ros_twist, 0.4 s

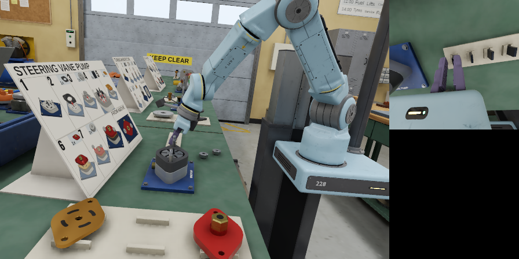R 108 -521 42, 0 -40 -92, -100 0 0, 13. Camera 906 -478 312, -96 3 -28, 0 100 9

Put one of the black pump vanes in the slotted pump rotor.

twist: {linear: {x: -0.001, y: 0.002, z: -0.001}, angular: {x: 0.00, y: 0.00, z: 0.00}}
gripper: {position: 0.000}
